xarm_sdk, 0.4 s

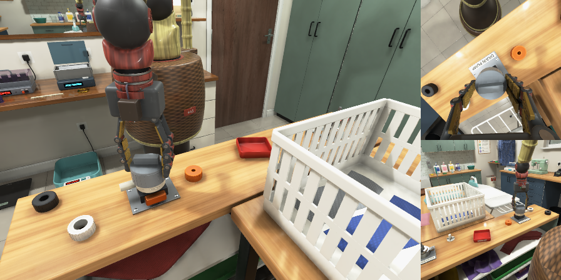R 467 -348 93, -1 0 -100, 75 66 -1, 73. Camera 835 -527 391, -60 61 -52, 71 71 1
arm.set_servo_cartesian([466.8, -347.8, 92.6, -179.4, -0.2, 131.7])
arm.set_gripper_position(470)

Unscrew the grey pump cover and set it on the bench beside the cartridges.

arm.set_servo_cartesian([467.3, -347.8, 93.1, -180.2, -0.2, 182.5])
arm.set_gripper_position(411)
